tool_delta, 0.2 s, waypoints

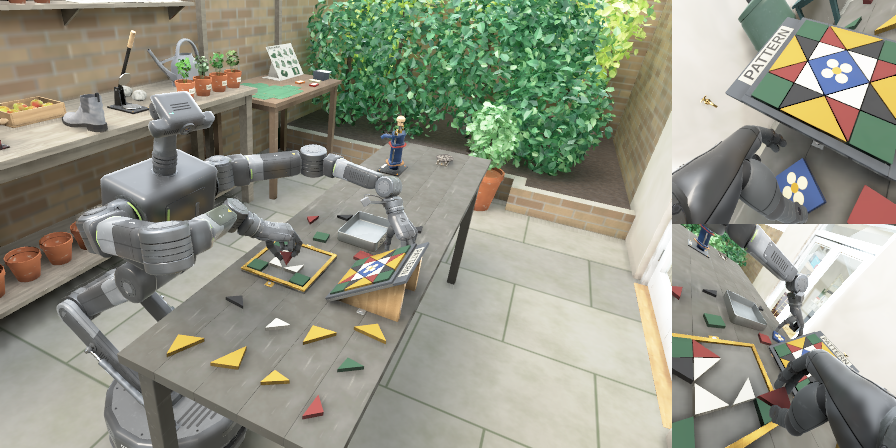R -91 722 1109, 29 95 11, 89 -31 32, 21, tips 15 25 124, 24 60 125, 6 63 125, -11 43 56, -22 42 51. L 255 775 1225, 0 100 0, -51 0 86, 86, tips 15 3 124, 24 -97 125, 6 -97 125, -10 -41 66, -21 -39 59. Base. Camera 823, 4 48 87, 100 -7 0

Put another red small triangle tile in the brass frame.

R508496529500500500485t500515496i499493498m500491496r500500500l501499501 L499500501499500500501i500500500m500500500r500500500l499499499 B500500500
